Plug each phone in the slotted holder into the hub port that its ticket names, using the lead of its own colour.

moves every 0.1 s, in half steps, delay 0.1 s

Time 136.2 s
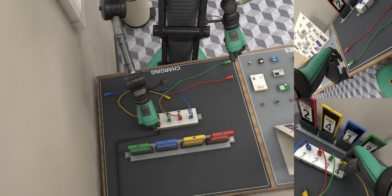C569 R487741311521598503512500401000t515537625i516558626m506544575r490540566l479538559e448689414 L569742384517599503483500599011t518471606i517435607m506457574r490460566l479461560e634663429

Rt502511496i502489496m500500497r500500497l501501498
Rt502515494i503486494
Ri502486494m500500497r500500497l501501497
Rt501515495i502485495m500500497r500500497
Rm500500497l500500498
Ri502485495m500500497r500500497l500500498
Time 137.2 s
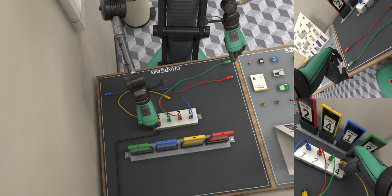C569 R487741311521598502513500401000t515538624i517556626m506544567r490540559l479540554e448689414 L569742384517599503483500599011t518471606i517435607m506457574r490460566l479461560e634663429

R496514504504506500500r500501498l500501498
R494518505504504500500m500501498
R494522505506500499500
R496522502506494501500t503528487r500501499
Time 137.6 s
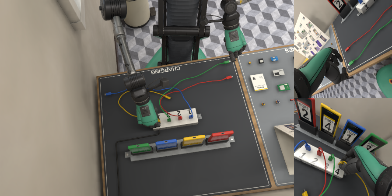C569 R487741311522598503511501401000t515539624i517556626m506544564r490541557l478542552e449689414 L569742384517599503483500599011t518471606i517435607m506457574r490460566l479461560e634663429

R496520504504492502500
hold
R497520506502500502500
R497520506504502502500
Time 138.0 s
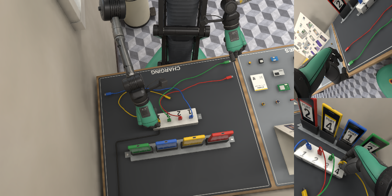C569 R487742311522597505515502401000t516539624i517556626m506545563r490542556l478542551e448688413 L569742384517599503483500599011t518471606i517435607m506457574r490460566l479461560e634663429

hold
hold
R496518504
R498514504
R498508502
